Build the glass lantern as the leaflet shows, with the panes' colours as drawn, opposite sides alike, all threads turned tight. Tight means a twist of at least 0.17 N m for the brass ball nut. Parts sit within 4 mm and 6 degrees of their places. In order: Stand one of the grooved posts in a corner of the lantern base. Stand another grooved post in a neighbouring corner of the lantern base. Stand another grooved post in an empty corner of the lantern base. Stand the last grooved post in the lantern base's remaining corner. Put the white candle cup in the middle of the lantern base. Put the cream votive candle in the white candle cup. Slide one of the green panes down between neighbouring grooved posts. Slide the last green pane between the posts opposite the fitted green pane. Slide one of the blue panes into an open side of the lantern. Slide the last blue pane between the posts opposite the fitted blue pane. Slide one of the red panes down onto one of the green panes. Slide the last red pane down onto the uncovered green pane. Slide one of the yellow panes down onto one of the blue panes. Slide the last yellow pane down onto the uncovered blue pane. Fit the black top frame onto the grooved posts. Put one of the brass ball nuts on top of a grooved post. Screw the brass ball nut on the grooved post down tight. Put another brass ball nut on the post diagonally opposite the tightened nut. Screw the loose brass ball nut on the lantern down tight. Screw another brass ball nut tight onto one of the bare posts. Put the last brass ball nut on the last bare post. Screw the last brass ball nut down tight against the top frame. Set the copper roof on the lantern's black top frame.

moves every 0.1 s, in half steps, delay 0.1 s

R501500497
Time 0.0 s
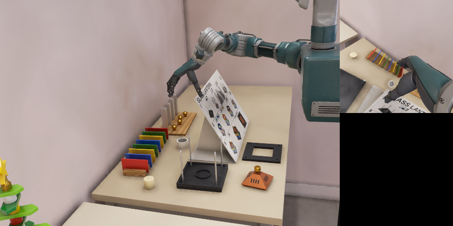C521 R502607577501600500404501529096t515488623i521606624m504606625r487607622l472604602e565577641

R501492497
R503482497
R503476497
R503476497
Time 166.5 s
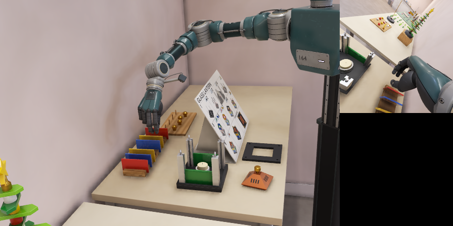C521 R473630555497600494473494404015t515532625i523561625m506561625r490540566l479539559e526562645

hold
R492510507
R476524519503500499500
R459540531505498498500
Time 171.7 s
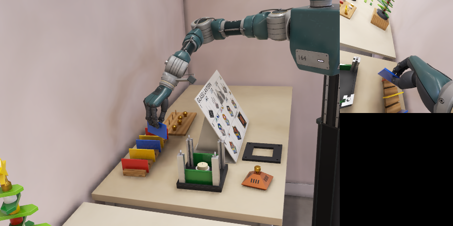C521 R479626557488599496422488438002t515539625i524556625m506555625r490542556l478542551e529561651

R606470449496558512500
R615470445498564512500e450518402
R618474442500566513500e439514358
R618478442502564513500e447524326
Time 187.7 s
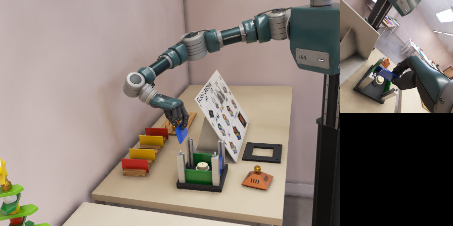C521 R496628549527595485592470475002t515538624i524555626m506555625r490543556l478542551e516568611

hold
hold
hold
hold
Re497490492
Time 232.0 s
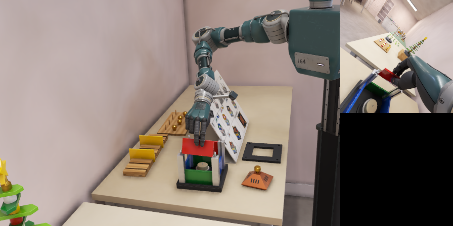C521 R512635530483593467478464409002t515538624i524555626m506555625r490542556l478542551e531570644

R504502500498496499500
R505504496499498497500
R503504495500500496500
R502502496499500493500
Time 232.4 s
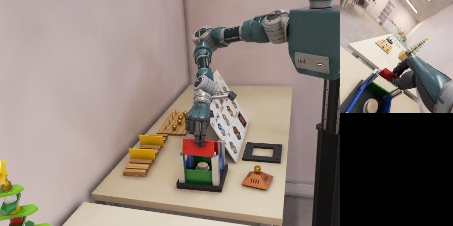C521 R512636529485593466478464409002t515538624i524555626m506555625r490542556l478542551e530570644

R503500499501502494500
R503498499503506495500
R504498497509508496500
R501498494516508495500
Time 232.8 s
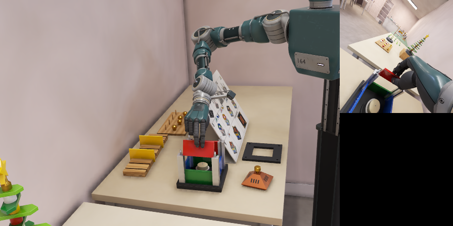C521 R512636529488594469474467409002t515538624i523555626m506555625r490542556l478542551e529569643

R498498487523504491500
R496500482528500490500
R496500482530498491500
R497502485527496491500
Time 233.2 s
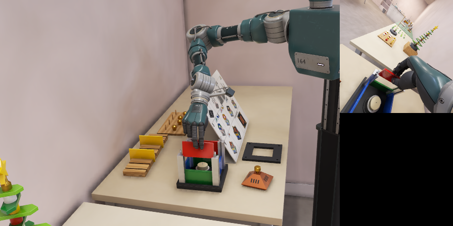C521 R511637527495599488471487405002t515538624i523555626m506555625r490542556l478542551e522565634

R500502491516498495500
hold
R504500500
hold
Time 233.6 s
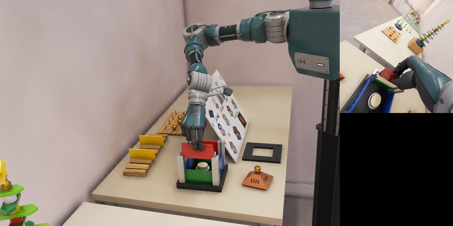C521 R510637526497600495471494404002t515538624i523555626m506555625r490542556l478542551e520564630

hold
hold
R503510499
R504524500e497500494
R503536499e497510492
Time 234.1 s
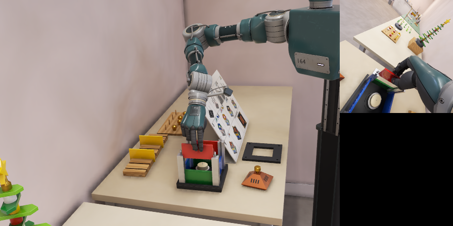C521 R510638526497600495471494404002t515538624i523555626m506555625r490542556l478542551e520564630

R501538498
R504536500
R503526499
R503518499
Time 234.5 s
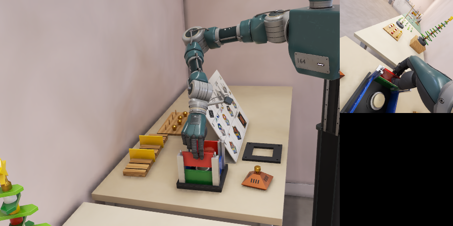C521 R510647526497600495472494404002t515538624i523555626m506555625r490542556l478542551e519568628

R503512499
R503506499
hold
hold
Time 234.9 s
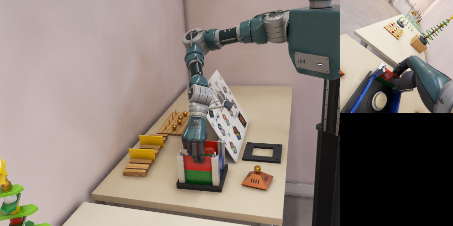C521 R510649526497600495471494404002t515538624i524555626m506555625r490542556l478542551e520569628

Rt500507498i500496499m500496499
Rt500502499i500499499m500499499
Rt500499500i500501500m500501500
Rt500499500
Rt500499500i499502500m500502500
Rt500498500i500503500m500503500
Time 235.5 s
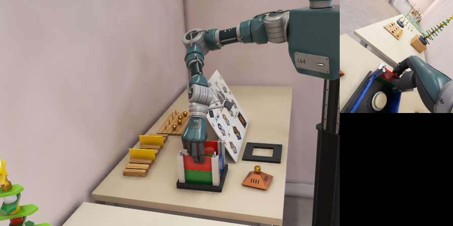C521 R510649526497600495471494404005t515536624i524556626m506556625r490542556l478542551e520569627

Rt500495500i500506500m500506500r500499501l500499501
R503500499t500494500i500507500m500506500r500497503l500500503
Rt500495500m500505500r500499506l500499504
Rr500499504l501498506
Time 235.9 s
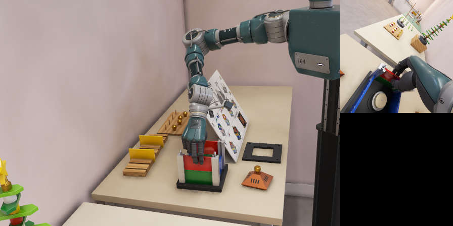C521 R510649526497600495471494404017t515531624i523563625m506563625r490540559l478542553e520569627

Rr500500503l501498503
Rr500500502l500500502
Rr500500502l500500502
Rr500500502
Rr500500502
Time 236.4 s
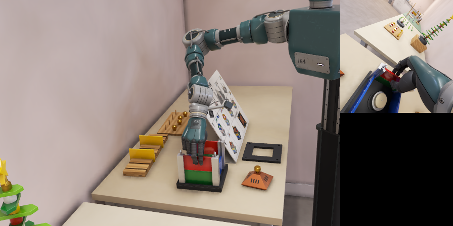C521 R510649526497600495471494404020t515529624i523564626m506564625r490540565l478540559e520569627

Rr500500502
Rl501499501
R503496499
R504480500
R504462500t500503500i500497500m500497500
R503444499t501504499i500498499m500498499l500500499
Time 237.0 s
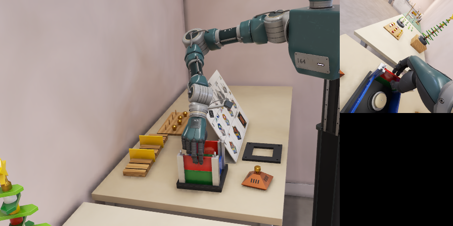C521 R510647526497600495472494404020t515530624i523564626m506564625r490540566l479539560e520567628

R499436502t500502500i500498500m500498500
R488442514t500503500i500498500m500499500
R473458531t500506498i500497499m500497499r500501498l500501498
R451474551503498499500t500499500i501500500m500499500r500501500l500500501
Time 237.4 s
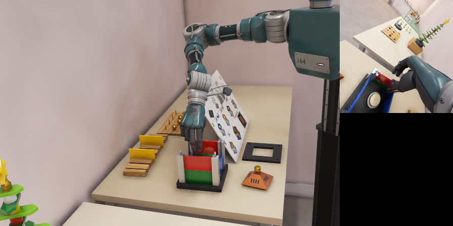C521 R509636527497600495471494404014t515533624i523562625m506562625r490540566l479539559e521562631

R431486568r500500501l500500501e523468542
R415496582503498499500i500501501m500501501
R408504590503498499500
R406512593503496499500
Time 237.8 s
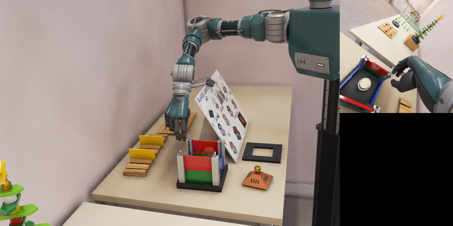C521 R492632544498600496473496404014t515532624i524561626m506561625r490540566l478539560e527557642

R406516593503496499500
R407522592503498499500
R413526585503498499500
R423534575504496500500
